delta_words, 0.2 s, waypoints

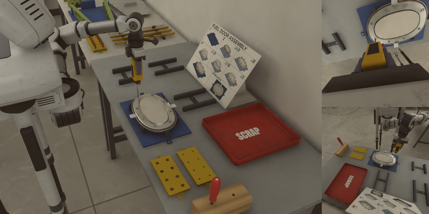R -101 725 1192, 0 100 1, 38 1 -92, 42. Base. Camera 1788, 1 62 79, 100 -1 0

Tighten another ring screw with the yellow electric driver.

R down 3 ccw 1 close 10 B500500500
